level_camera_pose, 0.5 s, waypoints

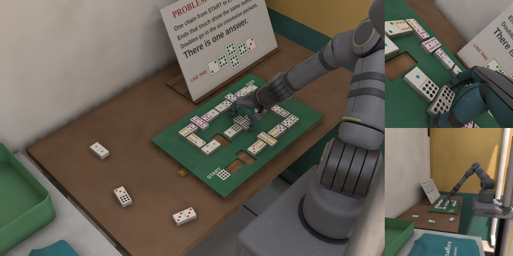R 149 988 1025, 0 100 0, -69 0 72, 49, tips 13 8 105, 17 70 106, 3 70 105. Base. Camera 1017, 0 70 71, 100 0 0
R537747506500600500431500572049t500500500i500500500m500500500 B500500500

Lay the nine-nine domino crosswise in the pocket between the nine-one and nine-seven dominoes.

R537746506500600500430500572053t500498500i500503500m500502500 B499500500
